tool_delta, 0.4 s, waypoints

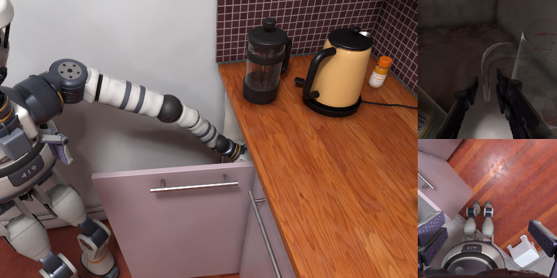R -303 446 339, 0 100 0, -56 0 -83, 120. L 236 977 811, 87 49 -12, -12 -2 -99, 30. Camera 1537, 0 71 71, 100 0 0

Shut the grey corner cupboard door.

R500500500500500500501 L501513412495487503500
